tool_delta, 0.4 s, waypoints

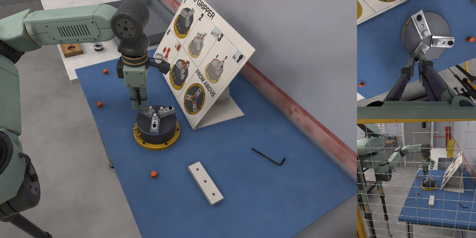R -93 498 496, 0 100 0, 2 0 -100, 9. Camera 601, 3 75 66, 100 -4 0

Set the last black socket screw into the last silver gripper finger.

R500498501500500537497
